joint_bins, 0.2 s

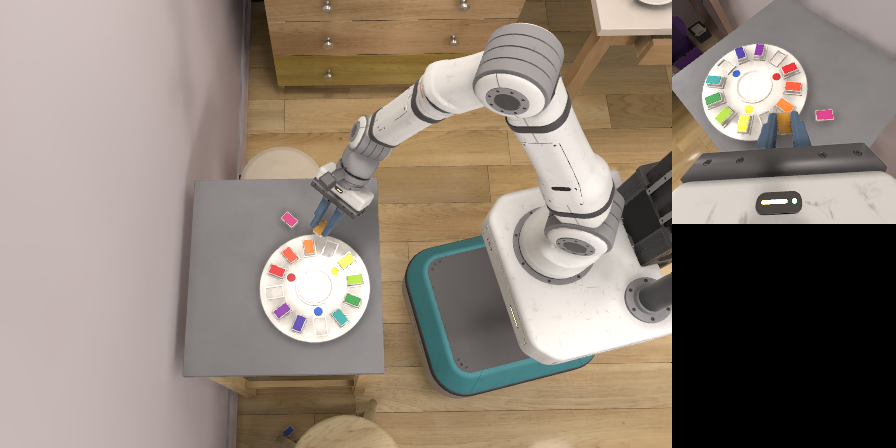R joints 36 27 129 80 39 37, 504 -147 872, 53 38 -76, 58 -81 0, 19. Torso joints 455. Base. Camera 570 260 2072, -7 -32 -95, -97 24 0

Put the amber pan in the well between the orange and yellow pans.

125 130 123 107 138 128 32 128 128 128 128
